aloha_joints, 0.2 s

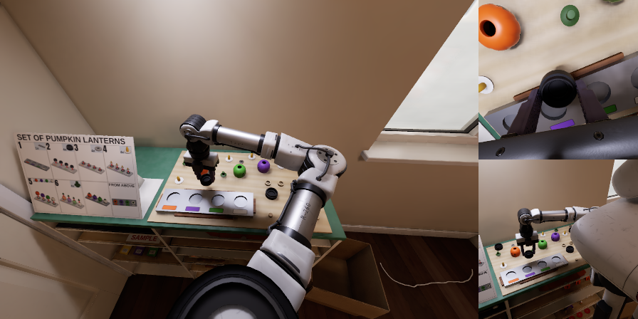R joints 46 94 -84 114 -84 95 -92, 677 84 967, 0 -1 -100, -34 -94 1, 47. Torso joints 652. Base. Camera 253 -8 1449, 73 -7 -68, -9 -100 0
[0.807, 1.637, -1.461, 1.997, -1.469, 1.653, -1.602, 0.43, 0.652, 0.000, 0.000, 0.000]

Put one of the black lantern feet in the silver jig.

[0.702, 1.656, -1.456, 2.006, -1.456, 1.646, -1.486, 0.34, 0.652, 0.000, 0.000, 0.000]
